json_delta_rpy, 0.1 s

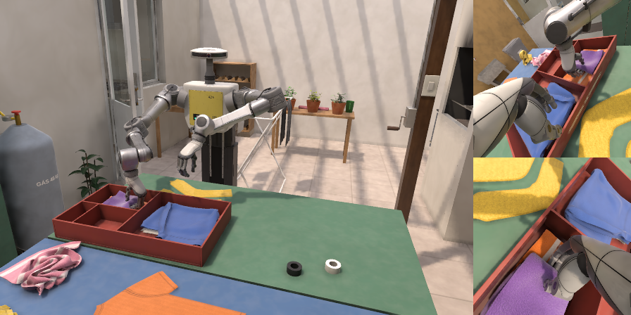R 745 -123 855, 2 -53 -85, -2 85 -53, 27, tips 16 31 133, 24 75 134, 6 73 133, -12 73 131. L 633 123 1003, -8 4 -100, -90 42 9, 34, tips 14 -26 134, 25 -76 135, 7 -76 135, -12 -77 132. Base. Camera 1933 759 1595, -90 -28 -34, -30 95 2

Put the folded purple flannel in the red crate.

{"right": {"grip": 0.30, "thumb": {"thumb_x": 0.0, "thumb_y": 1.7, "thumb_z": 0.2}, "ring": {"ring_x": 0.0, "ring_y": -1.4, "ring_z": 0.0}}}
